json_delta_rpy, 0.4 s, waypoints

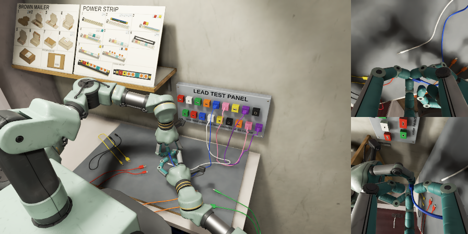R 500 101 126, 61 79 2, -29 25 -92, 21, tips 0 -19 133, 16 9 133, -16 10 133. L 520 126 113, 3 2 -100, 31 -95 -2, 2, tips 0 10 131, 6 -3 131, -9 -5 131. Base. Camera -53 -350 799, 66 50 -56, 57 -82 -6

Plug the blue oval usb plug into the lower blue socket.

{"right": {"position": {"x": 5.6, "y": 8.8, "z": -4.8}, "rotation": {"roll": 0.0, "pitch": 0.3, "yaw": -0.1}, "thumb": {"thumb_x": 0.0, "thumb_y": -0.1, "thumb_z": 0.0}, "index": {"index_x": 0.1, "index_y": 0.1, "index_z": -0.1}, "middle": {"middle_x": -0.1, "middle_y": 0.1, "middle_z": -0.1}}, "left": {"position": {"x": -0.3, "y": -0.1, "z": 0.3}, "grip": 0.00, "thumb": {"thumb_x": 0.0, "thumb_y": -3.8, "thumb_z": -2.7}, "index": {"index_x": -1.0, "index_y": 1.0, "index_z": -1.0}, "middle": {"middle_x": 2.5, "middle_y": 3.8, "middle_z": -2.2}}, "base": {"forward": 0.2, "left": 0.0, "turn_left": 0.0}}
